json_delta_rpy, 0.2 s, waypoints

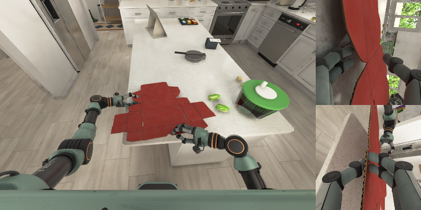R 363 -84 138, 39 83 -39, 44 20 87, 0, tips 0 -8 145, 12 6 145, -12 6 146. L 634 145 51, 30 -92 -26, 9 -25 96, 50, tips 0 34 146, 12 -33 147, -12 -33 147. Base. Head 0 52. Camera 128 0 648, 62 0 -79, 0 -100 0

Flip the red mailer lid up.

{"right": {"position": {"x": -4.8, "y": -1.2, "z": -24.7}, "rotation": {"roll": 0.8, "pitch": -3.8, "yaw": -0.1}, "thumb": {"thumb_x": 0.0, "thumb_y": 26.4, "thumb_z": -16.6}, "index": {"index_x": 0.0, "index_y": -19.3, "index_z": -10.3}, "middle": {"middle_x": 0.0, "middle_y": -19.9, "middle_z": -10.8}}, "left": {"position": {"x": 8.9, "y": -34.5, "z": -0.7}, "rotation": {"roll": -0.1, "pitch": 0.0, "yaw": 0.0}, "grip": 0.41, "thumb": {"thumb_x": 0.0, "thumb_y": -0.4, "thumb_z": -0.1}, "index": {"index_x": 0.0, "index_y": -1.3, "index_z": 0.3}, "middle": {"middle_x": 0.0, "middle_y": -1.6, "middle_z": 0.1}}}
